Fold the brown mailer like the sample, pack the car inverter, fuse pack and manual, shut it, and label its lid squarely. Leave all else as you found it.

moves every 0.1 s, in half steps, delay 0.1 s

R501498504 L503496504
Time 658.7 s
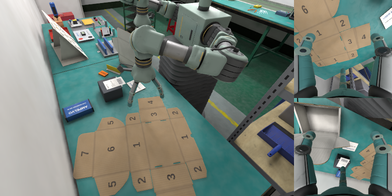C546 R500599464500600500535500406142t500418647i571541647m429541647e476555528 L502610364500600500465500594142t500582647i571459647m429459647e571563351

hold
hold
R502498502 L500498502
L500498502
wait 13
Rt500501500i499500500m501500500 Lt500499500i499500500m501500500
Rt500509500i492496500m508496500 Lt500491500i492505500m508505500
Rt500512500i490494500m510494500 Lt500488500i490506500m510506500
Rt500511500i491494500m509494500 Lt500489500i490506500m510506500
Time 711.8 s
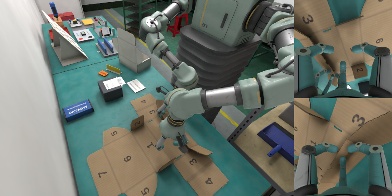C546 R529650362464591478578542546028t500477633i519509633m482511633e509567424 L527638317491600496433491426048t500532633i528484633m472484633e594546313

Ri503505503 L492502408495460515500
Ri503506503m494504503 L495500432496470511500
hold
Rm494504504 L500498488
Ri504506504
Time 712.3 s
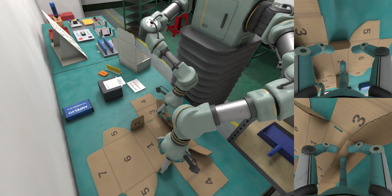C546 R529650362464591478578542546029t500477633i519510632m481512632e509567424 L526639302485598491451485414048t500532633i528484633m472484633e597548312

hold
Ri504506504m494503504
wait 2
L498498502
Ri505505504
Rm493503505
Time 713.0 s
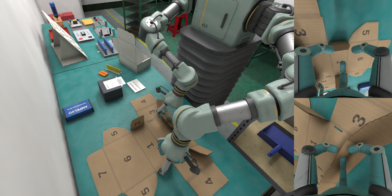C546 R529650362464591478578542546030t500476633i519512632m480512632e509567424 L525639302485598491452485414048t500532633i528484633m472484633e597548312

hold
L500498502
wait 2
R489510498500498502500 L500512502500498500500t500501501i499501500
R482512493500496502500 L500526500t500497500i494503498m505503498
R482512493i504503503 L500536500500496500500t500498500i497502500m503501500
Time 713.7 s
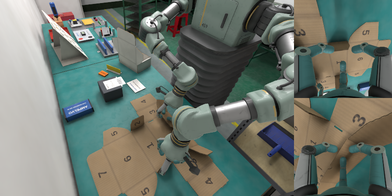C546 R529650361465591478578542547032t500476633i520514633m480513633e509567424 L525641302485598491452485414046t500531633i526485632m473485633e597550312

R485512495500496500500m494501504 L498540498t500497498i495503498m505503498
Ri504501503 L496540499500496500500t500493496i491506495m510505495
Ri503501503 L498538500t500499500i499500500m501501500
Ri503500503 L498526500i504498502m496498502
Lt500503502
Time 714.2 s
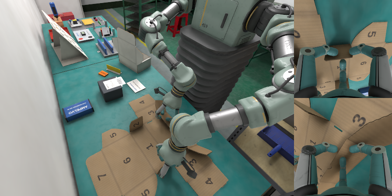C546 R527650361465591477577542548032t500476633i521514633m479512633e509567425 L525649301485598491454485413036t500527632i522488631m478488631e594555313

Ri503499503
Rm495502504
Ri503499503
Ri503498503
Lt500493500i496502500m504502500
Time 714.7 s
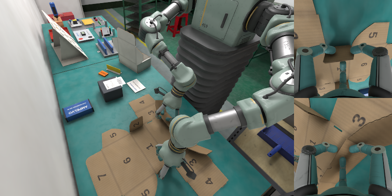C546 R528651361465591477577541548032t500476633i521513633m479511633e509567425 L525649301485598491454485413042t500529633i525486632m475486632e594556313

Rm496503504
Ri502498502 L500498502i496502500m504502500
Lt500497500i496502500m504502500
Ri502497502 Lt500498500i496502500m504502500
Rm496504503 Lt500498500i496502500m504503500
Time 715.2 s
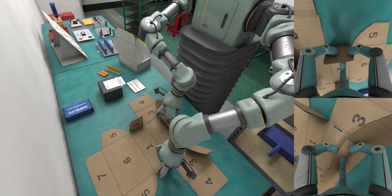C546 R528651361465591477577541548032t500476633i521513633m479511633e509567425 L525649301485598491454485413028t500521633i519489632m481489633e594556313

Lt500497500i496502500m504503500
Lt500496500i496502501m504503500
Li496502500m504502500
Ri501498502m497505504 Lt500496500i496502500m504502500
Lt500496500i496503500m504502500
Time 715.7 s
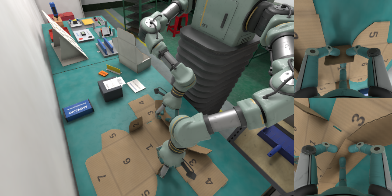C546 R527651361465591477577542548031t500476633i521511633m479511633e509567425 L525649301485598491454485413016t500517633i514492633m487492633e594556313

Rm497505503 Lt500495499i496503500m504502500
Rm498505503 Lt500495500i496503500m504502500
Lt500495500i495502500m505502500
Ri501499501m498505503 Lt500495500i495502500m501500500
Rm498505503 Lt500494499i499500499m500500499
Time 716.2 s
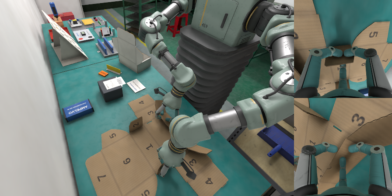C546 R527651361465591477577542548031t500476633i521511633m479511633e509567425 L525649301485598491454485413005t500510634i508496633m490494634e594556313

Lt500494499
Lt500495496i493504495m509505494
Lt500492492i487508490m515509489
Ri500499501m498505503 Lt500488489i483510485m520512484
Lm519511484
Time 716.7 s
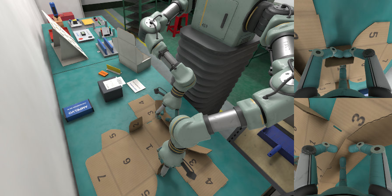C546 R527651361465591477577542548031t500476633i521512633m480512633e509567425 L525650301485598491454485412001t500508633i506497632m490494633e594556313

hold
hold
Ri499499501
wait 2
Rm499504502
hold
R507494507502500498500i499499500
R527472513505500493500
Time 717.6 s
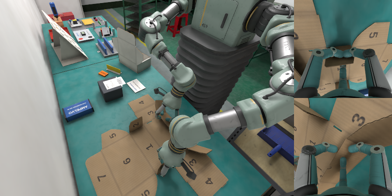C546 R527651361465591477577541548031t500476633i520511633m480513633e509567425 L525650301485598491454485412001t500508633i506497632m490494633e594556313

R547456521510500488500m499503502
R566454534513500481500m498501502
R574468543516500477500i500501500m499499500
R574486547517500472500m501497499
R564484534519500470500m501497498
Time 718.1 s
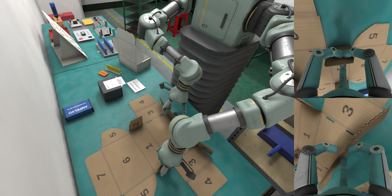C546 R539644367477596485582527551032t500476633i519511633m479514634e508563424 L525650301485598491454485412001t500508633i506498632m490494633e594555313

R545464514517502470500
R520450488515508475500
R494454471510520480500
R476470462507532484500
R464486460504540489500
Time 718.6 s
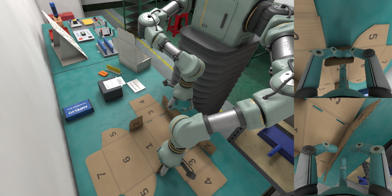C546 R544638365493600496589508545031t500476633i520511633m480512633e508562424 L525650301485598491454485412001t500508633i506498632m490494633e595555313

R460494461502542491500
R458498461501542494500
R458500463501544494500
R458502463501544494500
R463524468501538494500
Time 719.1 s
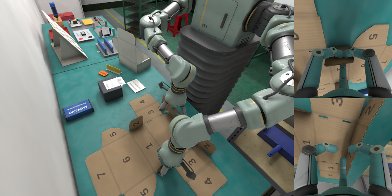C546 R535638357498600499599502517031t500476633i520511633m480512633e511564422 L525650301485598491454485412001t500508633i506498632m490494633e595555313

R473556477501528496500
R483592487500516498500
R493614495
R498604500
R501574504
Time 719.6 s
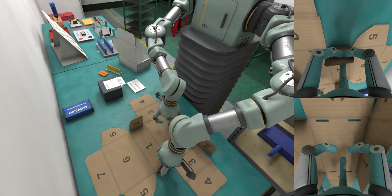C546 R532655353501600500600499504031t500476633i520511633m480512633e518576420 L525650301485598491454485412001t500508633i506498632m490494633e595555313

R501544504
R501526504
R501518504
R501522504500500500500
R501522504t500500501
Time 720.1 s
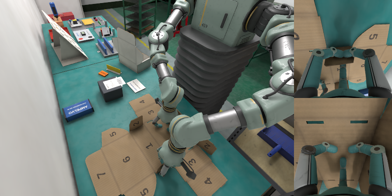C546 R531660353500600499600500504030t500477632i520511631m480512632e521579420 L525649301485598491454485412001t500508633i506498632m490494633e594556313

R501522504
Ri500501502m500499502
Ri500501503
Rt500500503
Rm499499503
Rt500500504i500501504 L502498502
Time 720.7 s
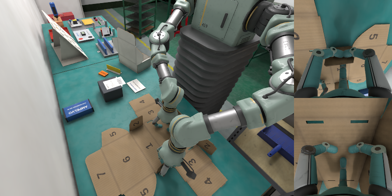C546 R531660353500600499600500504030t500478631i520511631m481512631e521579419 L525649301485598491454485412001t500508633i506498632m490494633e594556314

Rt500499504m499499504 L509492506498500500500
L518486511496502503500
Ri500501505 L526480517497504505500
Ri500501504 L530480521495504505500
Rm498498503 L532482526497502505500e532480488
R501524506 L532484530497498505500e533478490
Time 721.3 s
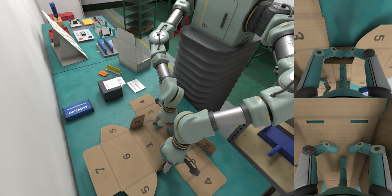C546 R531660353500600499600500504029t500478632i520511632m481512632e521579419 L528647303482598488453481414000t500508632i506498632m490495633e600553311

Rt500498503i500502504m497499503 L533488534499490506500t500488490
Rt500498504m497499504 L532494539500484508500
L532498541502478510500
Rt500497504 L531504545504472511500
Rm496499504 L529510543506468511500
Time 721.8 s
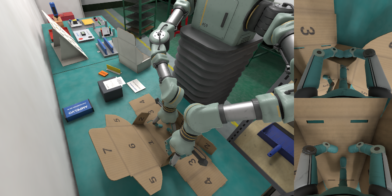C546 R531660353500600499600500504029t500478632i520511632m481512632e521579419 L534645309478596485463477410000t500508632i505498632m489496634e607551309

Ri500503505 L526514542506464511500
L524518538509462513500
L521522537509462513500
Rm495499503 L521524533508468511500
Ri500504504 L518526527506474509500
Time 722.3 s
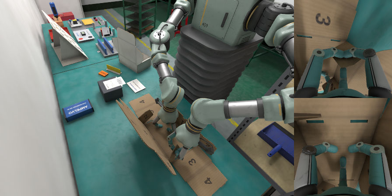C546 R532660353500600499600500504029t500477633i520511633m481511633e522579419 L538647316473595482489479403001t500508631i505499631m489495634e612556309

L512530520
Rt500497503m495500503 L507534513503492504500e496520503
hold
Ri500505504m494500503 L500520502
hold
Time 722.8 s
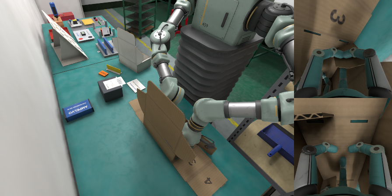C546 R532660353500600499600500504029t500477633i520510632m481511633e522579419 L540651319471594481499480402000t500507630i505498630m490494633e613559309

hold
R501520506
R501514506i500506504
R501510506t500496503
R501504504m494501503
R501498504i502506504
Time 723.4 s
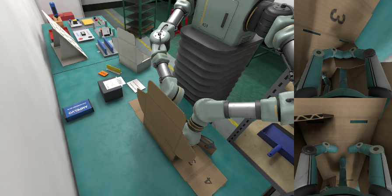C546 R532660353500600499600500504029t500477633i518511633m480511633e521579419 L540651319471594481499480402000t500507630i505498630m489494633e613559309

R499486504
R498452502 L500512500
R496412503t500499501i503503502m499501501 L500510498
R495380507500498500500t500502498i501498498m504500498 L500506500
R500378520500494500500t500503498i500496497 L500504498
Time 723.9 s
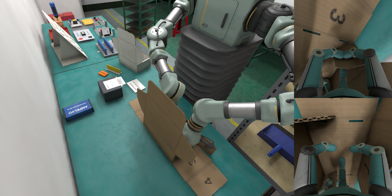C546 R531649353500600499600500504037t500474635i521516636m476512635e516572420 L540651319471594482499480402000t500507630i505498630m489494633e613558309

R510412553500486500500t500503498i499496497m504500498
R523450587500480500500
R531484616502474500500
R535496628502472500500
R537502629502472498500
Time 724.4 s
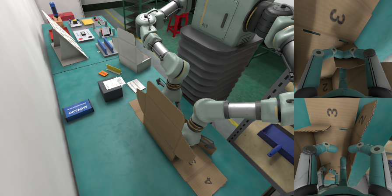C546 R535638370500600499598500517031t500477633i520512633m480512633e502564430 L540651319471594482499480402000t500507630i505498630m489494633e613558309

R536502623502472498500 L500506500
R525502589
R514500550
R505500517500496500500
hold
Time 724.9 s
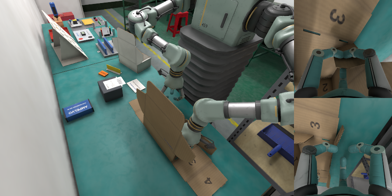C546 R540638386501600499596500529031t500477633i520512633m480512633e496564439 L540651319471594481499480402000t500507630i505498630m489494633e613558309

hold
hold
L500506500 B500500499
L504506497500500500500 B500500497
L507506495500498500500 B499501495
L511506492500496500500 B498502492
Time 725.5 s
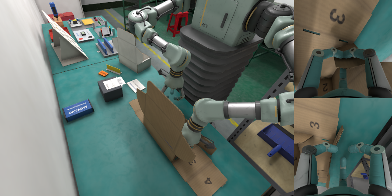C546 R539638386500600499596500529031t500477633i520512633m480512633e496564440 L540651319471594482499480402000t500507630i505498630m489494633e613558309

L517506491500496500500 B498502489
L522506488500494500500 B498502486
L526506485500494500500 B497502484
R498498502 L527506482500492498500 B497503482
L533506481500492498500 B497503480
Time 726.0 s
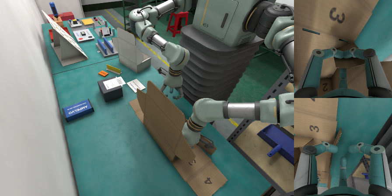C546 R538638389500600499597500525031t500477633i520512633m480512633e497564445 L539651319471594482498480402001t500507630i505497630m489494633e612558307

L535504479500490500500 B496504478
L537506479500490500500 B496504477
L540504476500488500500 B496504476
L540504476500488500500 B496504476
L540504476500488500500 B495504475
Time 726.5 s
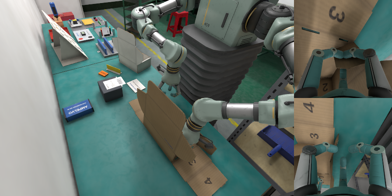C546 R536638394500600499599500517031t500477633i520512633m480512633e500564453 L539651319471594481498480402001t500507630i505497630m489494633e610558305

L540504476500490500500 B496504475
L540504476500490500500e530498496 B496504476
L541506478502490500500e530498496 B496504477
L539506478502490500500e528498497 B496504478
L537506479500490500500e527496495 B497504479
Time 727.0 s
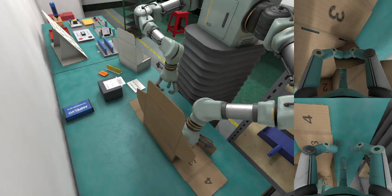C546 R535638400500600499600500509031t500477633i520512633m480512633e503564462 L539651319471594482498480402001t500507630i505497630m489494633e609557303

L533504481500490500500e524502497 B497503481
L529504482500492500500e522502498 B497503483
L525504483500494498500 B497502485
L522504486500494500500 B498502488
L518506488 B498501491
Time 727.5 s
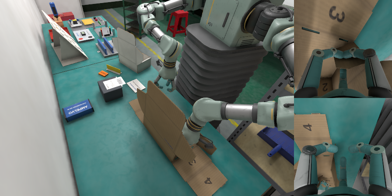C546 R534638404500600499600500502031t500477633i520512633m480512633e506564467 L539651319471594482498480402001t500507630i505497630m489494633e608556302

L513506493500496500500 B499501493
hold
L504504497
hold
hold
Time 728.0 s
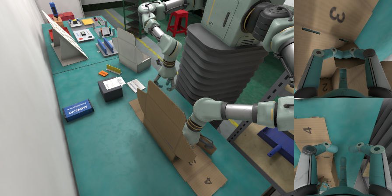C546 R533638405500600499600500501031t500477633i520512633m480512633e507564468 L539651319471594481499480402001t500507630i505497630m489494633e608556302

hold
R502536502 L500500502
R500574500 L500502502
R500608502502500500500 L500504502
R494612503 L500508502
R473582505
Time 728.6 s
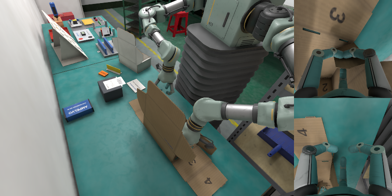C546 R533650404500600500600500501031t500477633i520512633m480512633e509574468 L540651319471594481499480402001t500507630i505497630m489494633e608556302

R446544504
R421512491498496502500
R411500473498492500500
R416498445498486500500
R428498422500482500500
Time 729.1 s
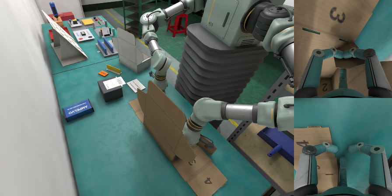C546 R521658402500600500600500504031t500477633i520512633m480512633e510575467 L539651319471594481499480402001t500507630i505497630m489494633e608557302

R453496403500480500500m500499500
R479496392500478500500
R511496392500480502500m499498500
R540498403500480502500
R565498424500480502500m498499500
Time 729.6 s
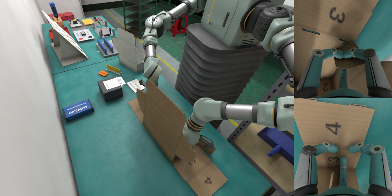C546 R514658383501600500598499518030t500477633i520512633m481512633e521575446 L539651319471594481499480402001t500507630i505497630m489494633e608557302

R578498448498480500500
R576496473498484500500m499500500
R568496493500488500500m499500500
R552498504m499500500
R539498511m500501499
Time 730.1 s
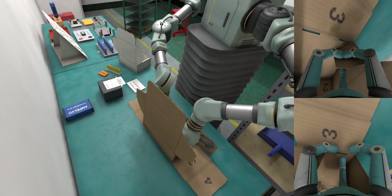C546 R528658374500600500595500530030t500477633i520512633m480510633e526575440 L539651319471594481499480402001t500507630i505497630m489494633e608557302

R522498510m500501499
R514498508
Rt500500499m500503500
R502498502
R483498497500500500500
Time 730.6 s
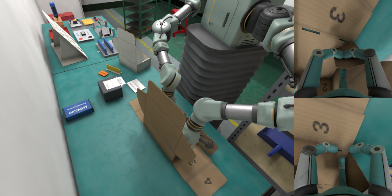C546 R532658375500600500595500530030t500477633i520512633m479508631e525575441 L539651319471594481499480402001t500507630i505497630m489494633e608557302

R462496493500502500500m501505501
R435484500498508500500m501505502
R416470516498514500500t500500501
R410460540500520500500
R424460562500520500500m500499500
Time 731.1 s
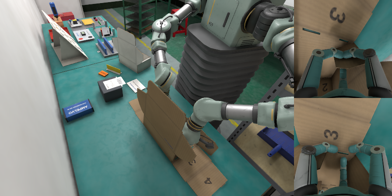C546 R522656375500600500597500525031t500477633i520512633m480514633e522573443 L540651319471594481499480402001t500507630i505497630m489494633e608557302

R476474576500520502500m500498500
R535492585500518500500
R578506589500516500500
R596512587500516500500
R603514568500516500500
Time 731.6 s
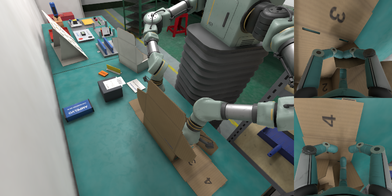C546 R522653391500600500599500512031t500477633i520512633m480512633e513571458 L539651319471594481499480402001t500507630i505497630m489494633e608557302

R599512540500514500500
R568508495
R531504459
R487500445
R462492452
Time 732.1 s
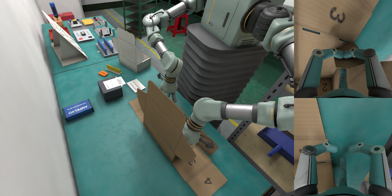C546 R536655393500600500600500505031t500477633i520512633m480512633e515575456 L539651319471594481499480402001t500507630i505497630m489494633e608557302

R468462480
R486426501m500499500
R494402503498500502500m500499499
R489400488497500507500
R469426457492500514500
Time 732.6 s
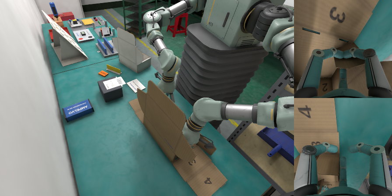C546 R532644389499600499600501505030t500477633i520512633m480511633e513565455 L539651319471594481499480402001t500507630i505497630m489494633e608557302

R449460428488500521500
R434486411485500525500
R428498404481500528500
R428500402481500528500
R431500407481500526500
